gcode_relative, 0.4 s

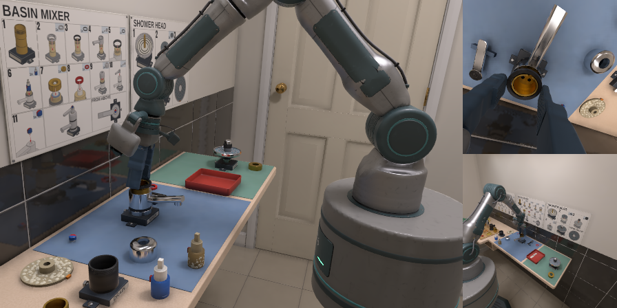R 640 -23 109, 17 9 -98, 9 99 11, 55. Base. Camera 396 845 472, 1 -95 -30, -100 -3 7

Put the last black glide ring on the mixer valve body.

G91 G1 X0.0 Y0.0 Z-9.9 A0.0 B0.0 C0.0 S50.9
